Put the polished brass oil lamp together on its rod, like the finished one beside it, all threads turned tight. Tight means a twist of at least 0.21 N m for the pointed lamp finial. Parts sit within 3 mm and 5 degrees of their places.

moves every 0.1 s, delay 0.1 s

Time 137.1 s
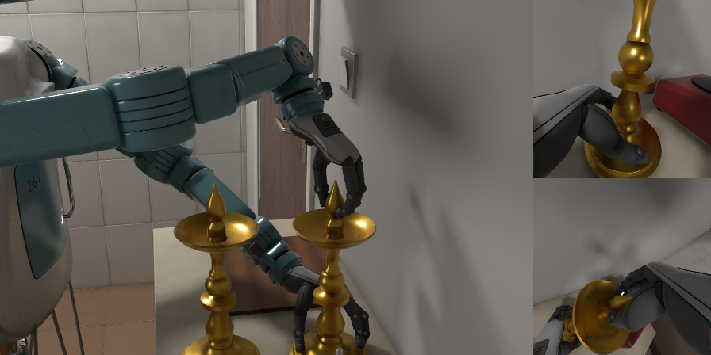C520 R521594469500600500579500438030t515525624i524569625m506570625e461547426 L521655469507566425400509498084t519502625i521404626m506402625e444602551

R499500499500449501500m500504500
R499500499500449500500
R500501500501450500500e489508458
R501501499501450501500
R501500499501450501500
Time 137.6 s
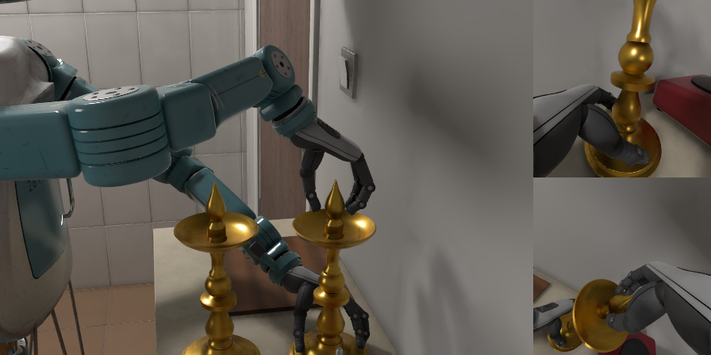C520 R520594469500600499599500516037t515521624i524573625m507573625e456549403 L521655469507566426400509498084t519502625i521404626m506402625e444602551

R501500499501450501500
R501500500500451500500
R502501500500451500500
R502501499500450500500
R501501499500451500500
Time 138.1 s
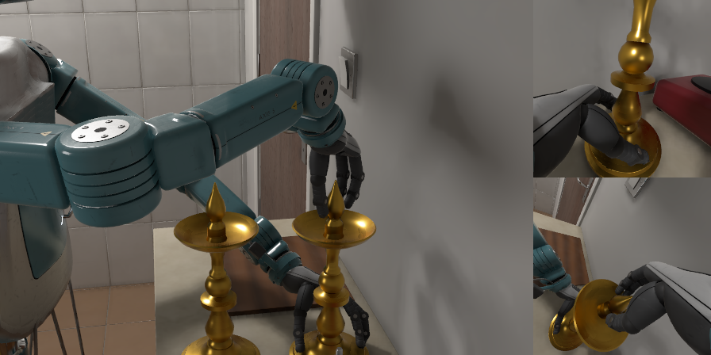C520 R520593468500600499542501591037t515521624i524573625m507573625e456557402 L521655469507566426400509498084t519502625i521404626m506402625e444602551

R500501500500454500500e513501537
R501501501500458500500
R501500500500470500500
R500501500500486500500
hold
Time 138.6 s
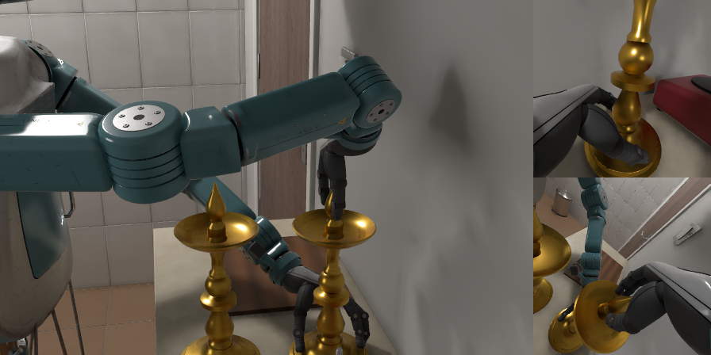C520 R520594468500600500491500600037t515521624i524573625m507573625e461556420 L521655469507566426400509498084t519502625i521404626m506402625e444602551

hold
hold
R501500501500502500500t500502500i500498500m500497500
R501500501500504500500t500508500i500493500m500491500
R501501500500507500500t500511500i500490500m500488500
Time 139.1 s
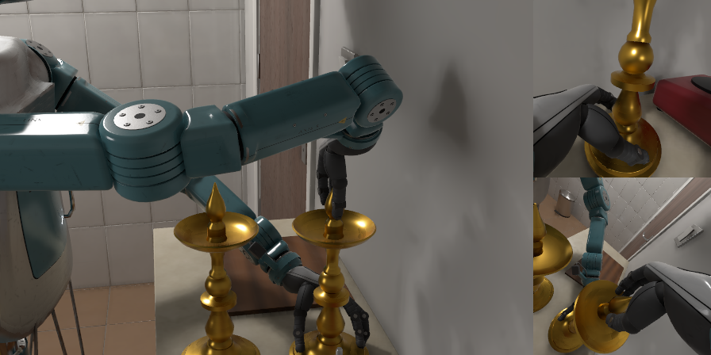C520 R520593469500600500495500600028t515525624i524569625m507568625e461556419 L521655469507566426400509498084t519502625i521404626m506402625e444602551

R501501499500509500500t500510500i500490500m500489500
R500501499500512500500t500499500i500502500m500499499
R500501499500516500500t501509497i499499499m499495497
R501501499500529500500t503520493i498494497m499490494
R501501499500543500500t503527491i498489497m499486494e487493462
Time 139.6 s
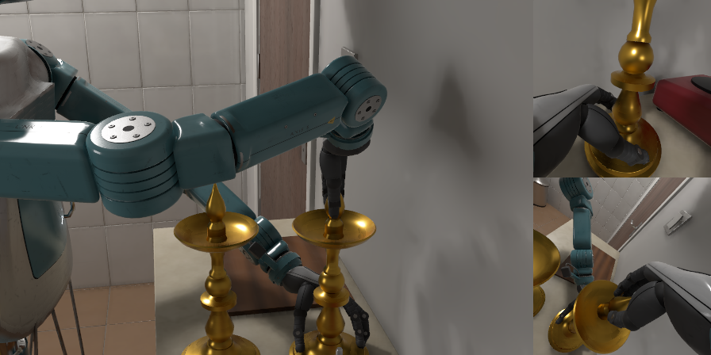C520 R520594469500600499523501597023t515528624i524565625m506566625e459558408 L521655469507566425400509498084t519502625i521404626m506402625e444602551

R500500500500549499500t503520493i498491497m500488495
R500500501501548500500t503523492i498489497m499486495
R501500501501539500500t504524491i498488496m499485494
R501499500501522500500i498488497
Rt506525491
